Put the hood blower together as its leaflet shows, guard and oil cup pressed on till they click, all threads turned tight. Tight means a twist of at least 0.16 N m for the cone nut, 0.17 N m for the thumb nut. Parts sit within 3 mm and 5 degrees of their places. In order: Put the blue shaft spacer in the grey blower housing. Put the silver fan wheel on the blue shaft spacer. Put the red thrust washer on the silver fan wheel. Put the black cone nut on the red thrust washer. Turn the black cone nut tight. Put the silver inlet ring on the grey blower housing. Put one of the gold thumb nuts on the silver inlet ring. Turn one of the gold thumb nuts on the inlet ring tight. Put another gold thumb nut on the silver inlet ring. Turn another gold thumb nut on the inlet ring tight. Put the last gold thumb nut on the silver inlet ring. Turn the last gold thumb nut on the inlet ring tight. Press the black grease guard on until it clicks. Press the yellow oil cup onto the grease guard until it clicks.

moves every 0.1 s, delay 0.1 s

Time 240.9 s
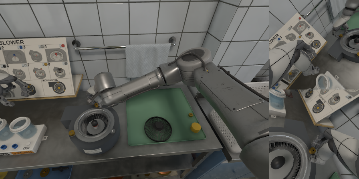C544 R446639365502600500419502559034t514524634i526574635m507575635r489543568e550561339 L380598339500600500474500403040t514478634i525421635m507421635r489457571e346528232

R501497499499472502500
R502497500499474501500r500500501
R502497502500475501500
R500497500500475501500e494512500
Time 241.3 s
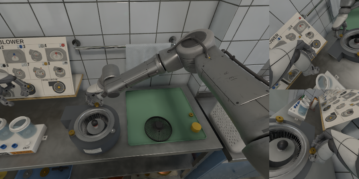C544 R447638366501600500402501518030t515527634i526574635m507574635r489544571e547547339 L380598339500600500474500403040t514478634i525421635m507421635r489457571e347527231

R499498497500475501500e503543501
R502500498500474500500e502551498
R502500500500471499500t500502500i500497500m500498500e488546494
R501501500500461499500t501505500i500495500m500495500
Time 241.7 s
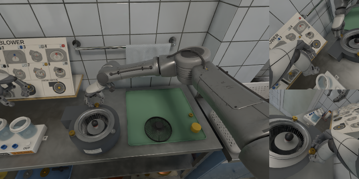C544 R446638366500600500402500479030t515527634i526574635m507574635r489543571e547559339 L380598339500600500474500403040t514478634i525421635m507421635r489457571e346528232

R500500498499457500500i500495500m500495500
R500500496499472500500t501505500i500499500m500495500
R501500497500490499500t501504500m500495500
R503499499500498499500t500500499m500495500
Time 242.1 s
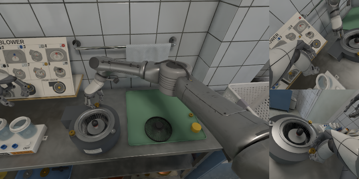C544 R446639365499600499422499437022t515530635i526570636m507568635r489543571e534570335 L380598339500600500474500403040t514478634i525421635m507421635r489457571e347528231

Rt500502500i500499500m500499500
Rt501508498i499496499m500496498r500500499
Rt501515496i499493498m500493496r500500497
R501499499501505500500t502518495i499492498m499491496
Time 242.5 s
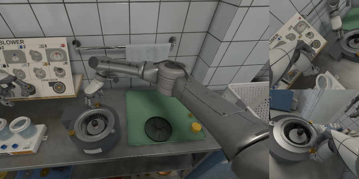C544 R446639365500600499423499436019t515532634i526568635m507567636r489543571e532570335 L380598339500600500474500403040t514478634i525421635m507421635r489457571e347528232

R501499499501524499500t501517495m499491496r500500497e525493507
R502498499501541500500t501517495r500500497
R502498498500541501500t501517495i498493498r500500497e533473509
R502499498500533501500t501516495r500500497
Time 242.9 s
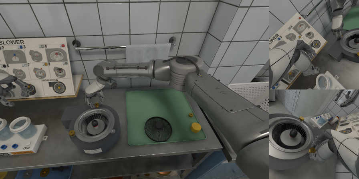C544 R446639366501600500404501472017t516534634i526568635m506566635r489544566e543566337 L380598339500600500474500403040t514478634i525421635m507421635r489457571e347528232

R501499499500529501500t501516495r500501497
R501498499500528501500t501516495r500501497e499468502
R502499498500528501500t501516495r500501497
R502499497500527501500t501516495
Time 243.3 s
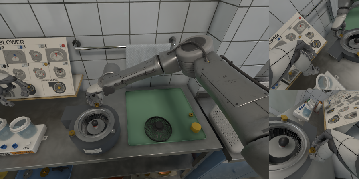C544 R446639366501600499401501517016t516534634i526568635m506565635r489545563e547552339 L380598339500600500474500403040t514478634i525421635m507421635r489457571e347528232

R501499497500526501500t500516495i499492497r500501498
R501499498501528500500t500516495e506527499
R501499498501539500500t500516495r499502499
R501499498500550500500t500515495e485528496
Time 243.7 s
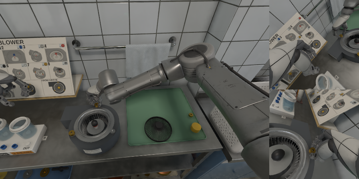C544 R446639365501600499418501557016t516534634i526568635m506565635r489546560e551557339 L380598339500600500474500403040t514478634i525421635m507421635r489457571e346528231

R501499499500554500500t500515495
R500499499501555500500t500515495
R501498499501555499500t500516495i498492498e453515489
R501499498500551499500t500512497i499495499m500496499
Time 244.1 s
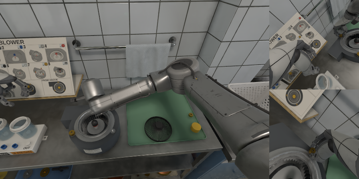C544 R447639366499600499484501599016t516533634i526567635m506564634r488547560e542569337 L380598339500600500474500403040t514478634i525421635m507421635r489457571e347528232

R500499498501532498500t500504499i500498500m500499500
Rt500500499i500501500m500501500
Rt500499500m500501500
R502499499499496500500i500502500m500501500
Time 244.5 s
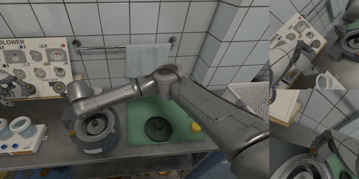C544 R447639365500600500522500598018t516532634i526568635m506565635r488547560e530572333 L380598339500600500474500403040t514478634i525421635m507421635r489457571e347528232

R502498499499477500500t500499500m500502500
R501498500500457500500t499497500i500503500m500504500e535486511
R502498499500448500500t499495500m500504499
R503498499500446500500e538483509
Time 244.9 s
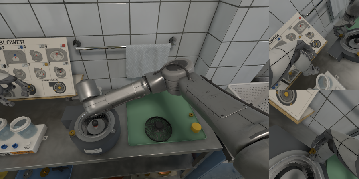C544 R446639366501600500479500598022t515531634i526570635m506569635r488547560e538569336 L380598339500600500474500403040t514478634i525421635m507421635r489457571e347528232

R502498499499445501500t499495500m500501500
R502498499499447501500e520476505
R501498499499457502500t500500501i500501500m500502501r500498505
R501498500499467502500t500501500r500499505
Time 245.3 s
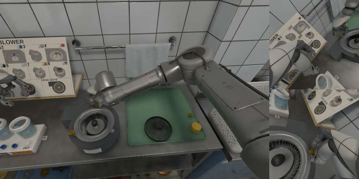C544 R446638365502600500416502554029t515526634i526572635m506571635r488547560e550559339 L380598339500600500474500403040t514478634i525421635m507421635r489457571e346527232

R502498500499472501500i500502500m501502500r501499506
R502498501499474501500t500501500r501499506
R501497501500475501500m501501500e485492499
R500498499500475501500r500498504e500527500
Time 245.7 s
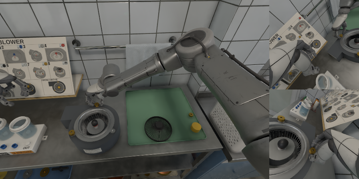C544 R447638366501600500401501514030t515527634i526573635m507573635r489545568e546547339 L380598339500600500474500403040t514478634i525421635m507421635r489457571e347528232

R501500497499475500500r500499502e503546499
R502500499500475500500t500501500e496548497
R501499500500467499500t501504500i500497500m500496500e478543492
R501500499500456499500t501505500i500496500
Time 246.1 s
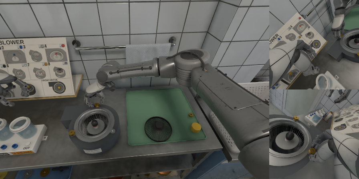C544 R446639366500600500403500475029t515528634i526574635m507573635r489543571e547561338 L380598339500600500474500403040t514478634i525421635m507421635r489457571e346528232

R500500497499464500500t501505500m500495500
R500500497499483500500t501504500i499496500m500495500
Rt500499500i500496500
Ri500496500m500495500
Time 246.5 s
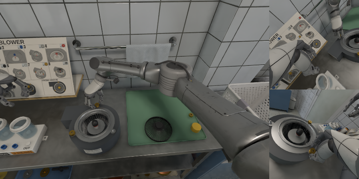C544 R446639365499600499421499438020t515531635i526569635m507567635r489543571e535570335 L380598339500600500474500403040t514478634i525421635m507421635r489457571e347528232

Ri500496500m499500500
Rt500502500i499500500m500499500
Rt501509498i499498499m500496498r500500499
R502499500501514500500t502516496i499494498m500493497r500500497
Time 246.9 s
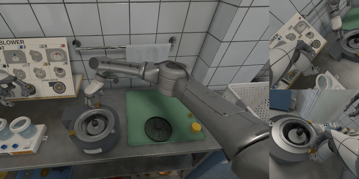C544 R446639365500600499421499439020t515530635i526566636m507567636r489543571e533570335 L380598339500600500474500403040t514478634i525421635m507421635r489457571e347528232

R502499500501534499500t502522493i499490497m499489495
R503499499501541500500t502523492i498488496m499489495r500500497e536482510
R502499499500538501500t502524491i497487495m499488494r500500497e525470507
R502499499500536501500t502527490i497485495m499486494r500500497
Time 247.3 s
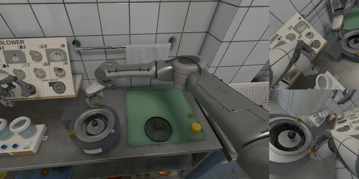C544 R446639366502600500404502474016t516534634i526567635m507566635r489543568e545566338 L380598339500600500474500403040t514478634i525421635m507421635r489457571e347528232

R502499498500534501500t502527490r500500497e516492502
R502499498500533501500t502527489r500501497e520527498
R502499498501534501500t502527490r500501497e514544495
R502499498501540501500t502527490r500501497
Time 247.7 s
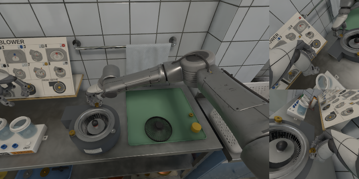C544 R447639366501600499403501525015t516534634i526566635m506565635r489544564e553563339 L380598339500600500474500403040t514478634i525421635m507421635r489457571e347528232

R501499498501546500500t502526490i497485494r500501498
R501499499501549500500t502526490
R501499499501546500500t502526489m500486493r499502499
R501499499501529500500t502527489
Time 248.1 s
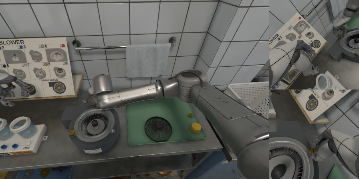C544 R447639366500600499445501583015t516534634i527567635m505564635r489545561e552579336 L380598339500600500474500403040t514478634i525421635m507421635r489457571e347528232

R500499498501510500500t502527490i496484494m501491496
Rt502527490
Rt501527490
R499498498500504500500t501527489m499492496
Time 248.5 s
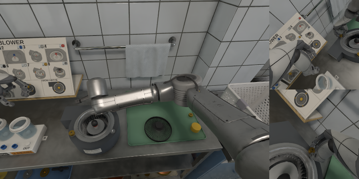C544 R447639366500600500459500591014t516534634i527567635m507562634r488547560e547582334 L380598339500600500474500403040t514478634i525421635m507421635r489457571e346528232

R499499498500519500500t501527489e480502497
R499499498500535500500t501528489
R499499498500542499500t502528489
R500499498500540499500t501527489m500489495
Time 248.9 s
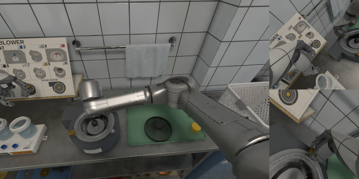C544 R446639366499600499484501599015t516534634i527566635m506564635r488547560e541584333 L380598339500600500474500403040t514478634i525421635m507421635r489457571e346528232

R501499498501526499500t501528489m500488495
Rt501528489m500491496
Rt501528489
Rt501528489
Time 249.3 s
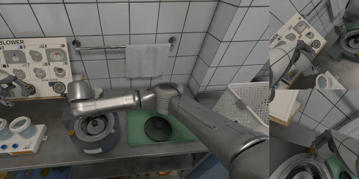C544 R447639365500600499522501598015t516533634i527567635m507562634r488547560e531588329 L380598339500600500474500403040t514478634i525421635m507421635r489457571e347528232

Rt501521493i497488496m500494498
Rt500507498i499496499m500498499
R499498500500500500500t500499500i500501500m500500499
Rm500500499
R500498499500496500500t500499500i500501500m500501500e501495502
R499498499500479501500i500501500e518490509
